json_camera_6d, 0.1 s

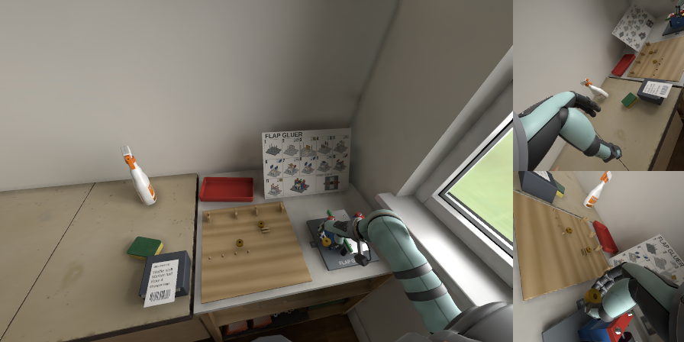R 223 223 614, -4 75 66, -65 -52 55, 19, tips 13 22 104, 18 55 105, 3 53 105. L -479 155 219, -4 75 66, -14 65 -75, 64, tips 13 -1 104, 17 -78 106, 3 -77 105. Base. Head -22 36. Camera 1398, 4 -75 -66
{"right": {"position": [0.223, 0.223, 0.614], "rotation": [-0.757, 0.411, -0.508, -0.653, -0.518, 0.553], "gripper": 0.019, "thumb": [0.013, 0.022, 0.104], "index": [0.018, 0.055, 0.105], "middle": [0.003, 0.053, 0.105]}, "left": {"position": [-0.479, 0.155, 0.219], "rotation": [0.989, 0.123, -0.077, -0.139, 0.652, -0.746], "gripper": 0.064, "thumb": [0.013, -0.001, 0.104], "index": [0.017, -0.078, 0.106], "middle": [0.003, -0.077, 0.105]}, "base": [0.000, 0.000, 0.000], "head": [-0.383, 0.627]}

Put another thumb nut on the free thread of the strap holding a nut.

{"right": {"position": [0.270, 0.185, 0.624], "rotation": [-0.757, 0.413, -0.506, -0.652, -0.520, 0.552], "gripper": 0.004, "thumb": [0.014, 0.033, 0.102], "index": [0.018, 0.048, 0.103], "middle": [0.004, 0.050, 0.104]}, "left": {"position": [-0.479, 0.155, 0.219], "rotation": [0.989, 0.123, -0.076, -0.138, 0.652, -0.746], "gripper": 0.064, "thumb": [0.013, -0.001, 0.104], "index": [0.017, -0.078, 0.106], "middle": [0.003, -0.077, 0.105]}, "base": [0.000, 0.000, 0.000], "head": [-0.381, 0.628]}
